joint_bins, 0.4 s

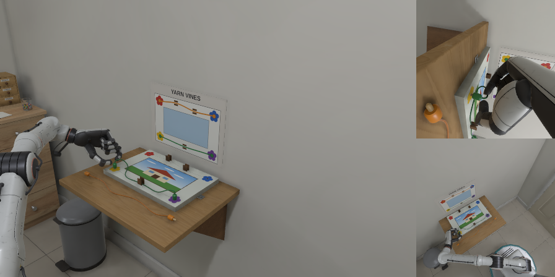R joints -50 47 54 -102 108 -3, 663 337 59, 10 -86 -50, 100 9 4, 9, tips 25 45 155, 25 85 157, 9 63 91, -14 60 81, -31 59 73. Torso joints 237. Base. Camera -66 -666 690, 75 54 -39, 60 -80 4

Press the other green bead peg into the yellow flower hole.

128 128 127 128 129 127 13 128 130 128 128 128 127 128 127 135 128 128 133 128 127 132 128 128 128 128
